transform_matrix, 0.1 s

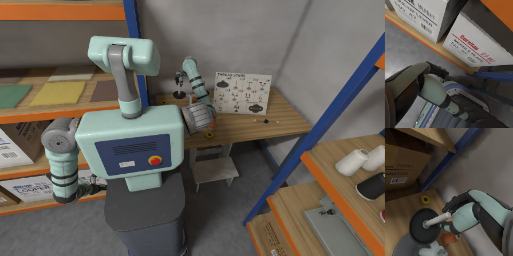R 570 -250 1022, 0 0 -100, 94 34 0, 16, tips 9 24 104, 21 53 105, 6 54 105. L 195 261 505, 6 -90 -43, -42 -42 81, 81, tips 13 10 103, 18 -89 104, 3 -89 105. Base. Camera -460 -79 1657, 68 -19 -70, -21 -98 6
right matrix: -0.338 0.941 0.005 0.570 0.941 0.338 -0.003 -0.250 -0.005 0.003 -1.000 1.022; gripper: 0.016; thumb: 0.009 0.024 0.104; index: 0.021 0.053 0.105; middle: 0.006 0.054 0.105
left matrix: 0.906 -0.417 0.065 0.195 -0.128 -0.417 -0.900 0.261 0.403 0.807 -0.431 0.505; gripper: 0.081; thumb: 0.013 0.010 0.103; index: 0.018 -0.089 0.104; middle: 0.003 -0.089 0.105
base: 0.000 0.000 0.000

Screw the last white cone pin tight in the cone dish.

right matrix: -0.360 0.933 0.006 0.570 0.933 0.360 0.008 -0.250 0.005 0.008 -1.000 1.023; gripper: 0.021; thumb: 0.011 0.022 0.104; index: 0.021 0.056 0.105; middle: 0.006 0.057 0.105
left matrix: 0.906 -0.418 0.065 0.195 -0.128 -0.417 -0.900 0.262 0.403 0.807 -0.432 0.505
